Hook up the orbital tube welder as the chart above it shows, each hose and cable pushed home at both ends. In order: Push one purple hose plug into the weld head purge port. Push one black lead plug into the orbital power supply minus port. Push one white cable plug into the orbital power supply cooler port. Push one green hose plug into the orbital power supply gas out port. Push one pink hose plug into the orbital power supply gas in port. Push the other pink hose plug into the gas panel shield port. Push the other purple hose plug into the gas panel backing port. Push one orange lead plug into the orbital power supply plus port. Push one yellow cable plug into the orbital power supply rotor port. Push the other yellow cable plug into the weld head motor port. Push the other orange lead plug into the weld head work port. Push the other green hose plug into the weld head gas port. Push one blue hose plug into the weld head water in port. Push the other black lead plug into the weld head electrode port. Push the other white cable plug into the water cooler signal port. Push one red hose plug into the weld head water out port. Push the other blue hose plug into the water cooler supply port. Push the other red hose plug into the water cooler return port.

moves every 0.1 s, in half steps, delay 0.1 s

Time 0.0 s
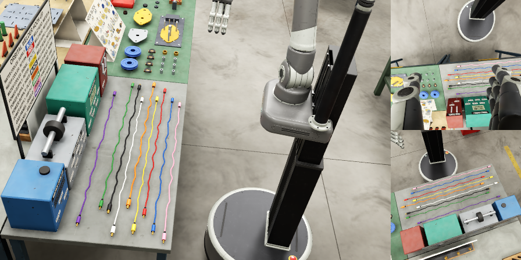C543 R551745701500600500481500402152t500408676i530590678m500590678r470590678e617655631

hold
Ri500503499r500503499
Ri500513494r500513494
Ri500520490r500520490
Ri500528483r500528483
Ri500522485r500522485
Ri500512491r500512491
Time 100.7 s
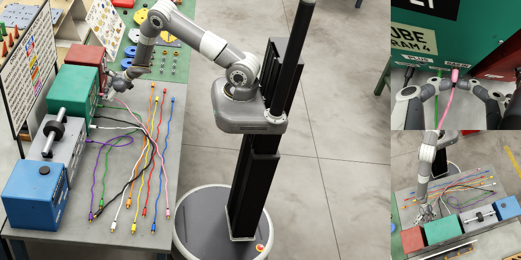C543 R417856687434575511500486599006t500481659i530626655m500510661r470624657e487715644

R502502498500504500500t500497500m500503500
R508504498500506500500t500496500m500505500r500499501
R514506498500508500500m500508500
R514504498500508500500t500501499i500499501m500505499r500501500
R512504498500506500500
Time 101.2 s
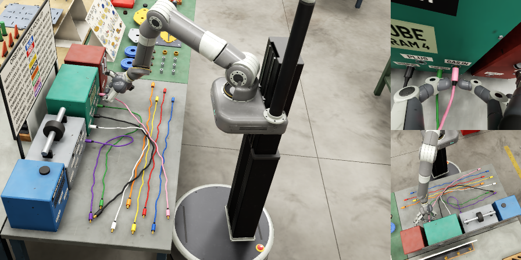C543 R418856687435575513504486599014t500477659i530626655m500515661r470624658e486715643

Rt500503499
Ri500500501
Ri500500501
hold
hold
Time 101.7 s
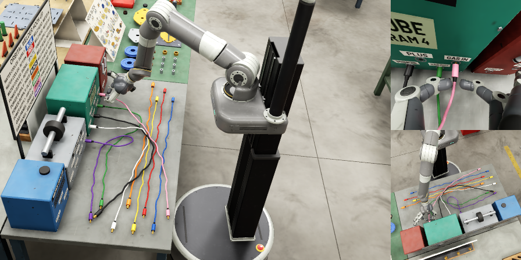C543 R420857687435575515507486599014t500480658i530626656m500518660r470624658e486715642

Rt500501500
Rt500505500m500495500
hold
Rt500505500m500495500
Rt500504500m500495500
Rt500504500m500495500
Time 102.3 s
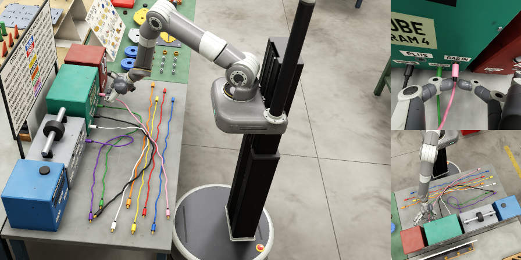C543 R420857687435575515507486599006t500484658i530625657m500513660r470623658e486715642

Rt500504500m500495500
Rt500500499m500499499
R500500500t500506496i500498502m500489494r500499500
Rt500513491i500495505m500480486r500496503
Rt500518488i500491508m500472480r500493506
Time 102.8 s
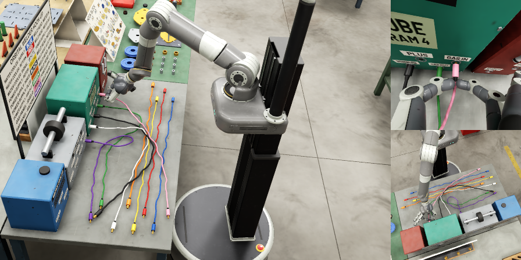C543 R420857687435575515507486599001t500486659i530625657m500510661r470623659e486715642

Ri500491507r500493505
R500498500i500492506r500495504
R498496500t500519487i500492506r500495503
R492496500i500492505m500472479r500493504
R488496500i500492505r500495503
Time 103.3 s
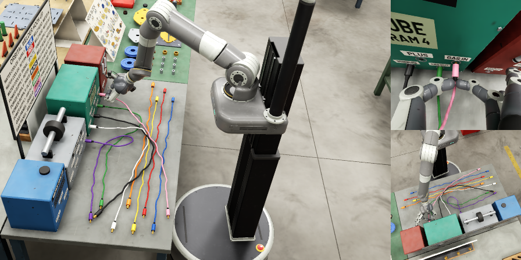C543 R420857687435575515507486599000t500486659i530613667m500510661r470611668e486715642

R482496498r500493504
R476496498i500494503r500493504
R472496498i500494503
R468496498i500494503r500495502
R466496498i500494503
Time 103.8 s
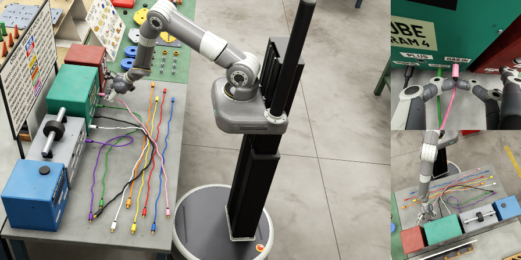C543 R419856687436575515507486599001t500486659i530602673m500510661r470601674e486715642

R472498498i500495502r500497501e494506492
Rr500496502
hold
hold
Rt500517489i500501499m500474482r500501499
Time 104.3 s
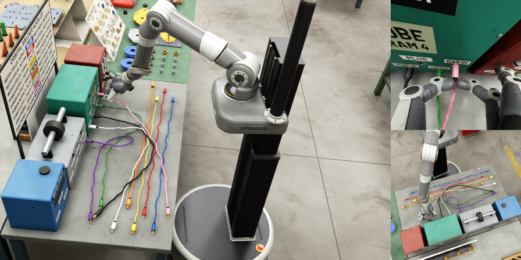C543 R418856687436575515507486599001t500486659i530595676m500510661r470595676e486715641

R476498496t500506494i500512494m500489491r500513493
R480492496t500492498i500521488m500508498r500517491
R488484496t500485500i500527482m500516499r500522486
R508462492t500483502i500518487m500519501r500518488
R532444484t500489502i500510492m500512502r500514489
